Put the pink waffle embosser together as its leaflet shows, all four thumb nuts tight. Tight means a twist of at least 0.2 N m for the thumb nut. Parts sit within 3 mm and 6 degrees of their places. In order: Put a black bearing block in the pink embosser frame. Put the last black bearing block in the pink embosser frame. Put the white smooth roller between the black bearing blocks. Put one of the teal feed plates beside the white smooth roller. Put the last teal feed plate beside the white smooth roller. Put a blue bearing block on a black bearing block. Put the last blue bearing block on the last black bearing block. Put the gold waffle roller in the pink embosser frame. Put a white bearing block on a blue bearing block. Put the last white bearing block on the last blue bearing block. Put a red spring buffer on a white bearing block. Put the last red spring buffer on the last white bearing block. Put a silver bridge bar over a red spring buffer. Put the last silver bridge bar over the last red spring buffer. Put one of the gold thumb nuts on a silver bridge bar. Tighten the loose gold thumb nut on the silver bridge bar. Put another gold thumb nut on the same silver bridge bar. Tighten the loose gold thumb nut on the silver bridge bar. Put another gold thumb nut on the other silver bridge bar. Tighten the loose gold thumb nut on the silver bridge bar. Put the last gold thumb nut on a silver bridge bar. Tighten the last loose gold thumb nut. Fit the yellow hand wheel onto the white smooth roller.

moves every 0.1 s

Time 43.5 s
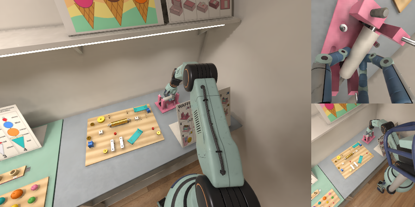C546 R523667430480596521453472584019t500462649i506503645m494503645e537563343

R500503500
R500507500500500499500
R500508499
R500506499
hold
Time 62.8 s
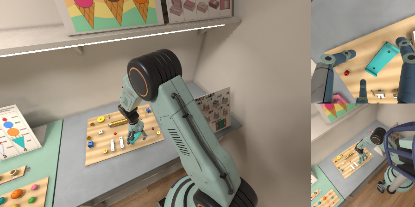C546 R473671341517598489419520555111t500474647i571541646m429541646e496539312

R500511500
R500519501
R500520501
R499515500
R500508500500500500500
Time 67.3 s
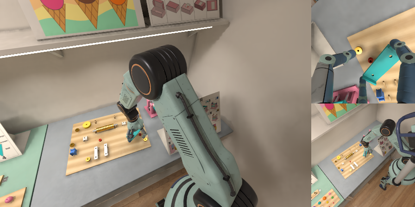C546 R473666341517598488419521555096t500474647i562535649m438535649e498536310

hold
hold
hold
hold
R502491510503511500500
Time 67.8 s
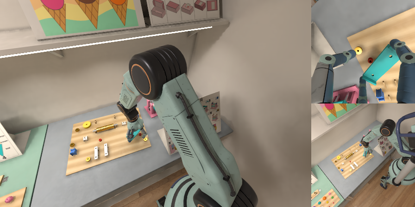C546 R474666342517598488420521557096t500474647i562535649m438535649e498536310

R504481521505523499500
R506474529507531499500
R506471532508535499500
R506471533508536499500
R506473534508537499500
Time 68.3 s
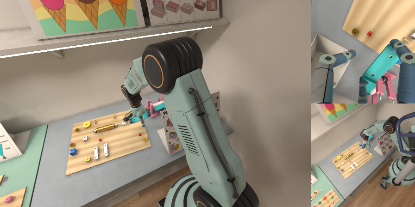C546 R477651358513599493469511594096t500474647i562535649m438535649e505532310

R506477534507537500500
R506481534507537500500
R506484533507537500500
R506486534507538501500
R507489533506537502500
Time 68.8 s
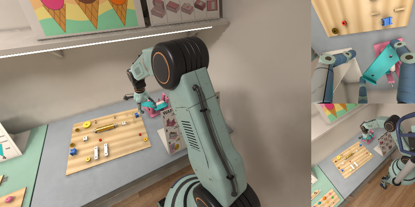C546 R480642377508600497539500592096t500474647i562535649m438535649e510533314

R507491533506537502500
R506494533505537502500
R506496534505537502500
R506497534505537502500
R506498534505538503500
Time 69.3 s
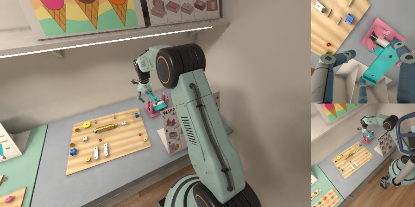C546 R483639395504600501590496544096t500474647i562535649m438535649e512539322

R506500533505538504500
R507500533504537504500
R507500534504538504500
R506501534503538504500
R506501533503537504500
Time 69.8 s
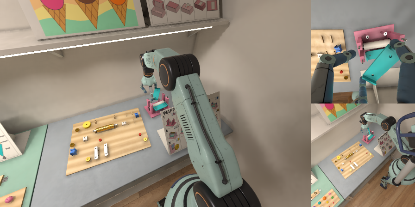C546 R487639414499600506597502474096t500474647i562535649m438535649e515550331

R507500533503537505500
R506500533503537506500
R506503533502537506500
R505510530501534505500
R505517526501529505500
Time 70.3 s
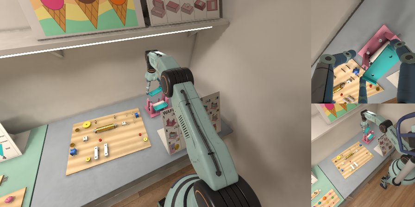C546 R490640430495599510563511423096t500474647i562535649m438535649e517567341

R503520516501518503500
R501518507501508502500
R500510502
R500503500
hold
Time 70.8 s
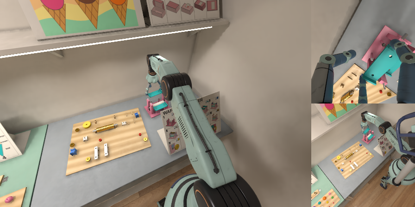C546 R491648434494599512548513413096t500474647i562535649m438535649e517574344

hold
R500508501499500499500
R501516501498500499500
R501521501498500500500
R501520500
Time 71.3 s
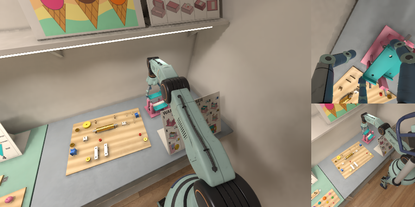C546 R491654435494599510548511413096t500474647i562535649m438535649e517580345

R500520500
R500520500
R500517500
R500514500
R500508500
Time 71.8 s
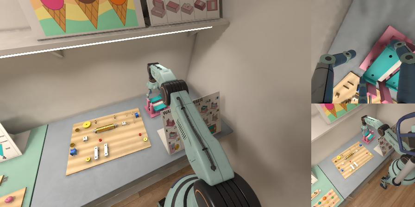C546 R491663435494599510548511413096t500474647i562535649m438535649e517584346

R500503500
hold
hold
R500503500
R500506500499500499500
R500508500
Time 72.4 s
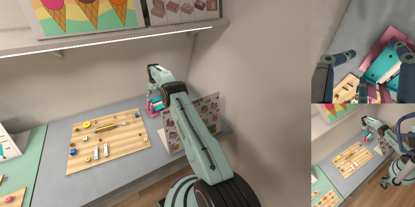C546 R491665435495599509548511413096t500474647i562535649m438535649e517586347

R500507500
hold
R500502500
hold
hold
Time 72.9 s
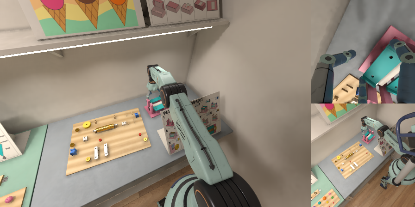C546 R491667435495599509549510413096t500474647i562534649m438534649e516588347

R500497500
R500494500
R500493500
R500493500
hold
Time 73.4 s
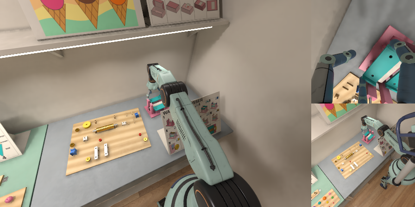C546 R491664435495599509549510413096t500474647i562535649m438534649e517587347

hold
hold
R500498500505499503500
R501496499510499505500
R502495497
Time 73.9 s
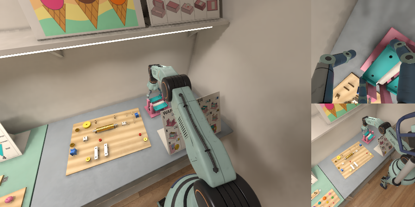C546 R491663435491598517549520415096t500474647i562535649m438534649e518576345

R501499498503500501500
hold
hold
R501502500498500500500
R501506500
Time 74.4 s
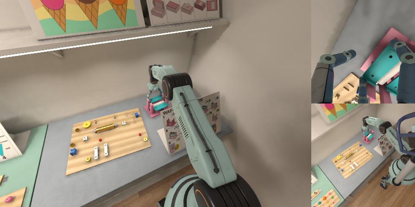C546 R491663434491598518549520415096t500474647i562535649m438534649e518574344

R500508500
R500507500
hold
R500501500
hold
